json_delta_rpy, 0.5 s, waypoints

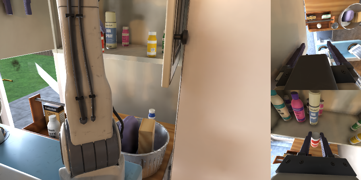R 723 57 1509, 82 6 -57, 7 -100 0, 29. L 533 255 1575, 0 0 -100, 0 -100 0, 80. Camera 14 -384 1574, 86 34 -37, 37 -93 1

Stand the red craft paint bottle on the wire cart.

{"right": {"position": {"x": -35.4, "y": -36.4, "z": -122.6}, "rotation": {"roll": -0.1, "pitch": 0.1, "yaw": -1.7}, "grip": 0.24}, "left": {"position": {"x": 0.0, "y": -0.1, "z": 0.1}}}
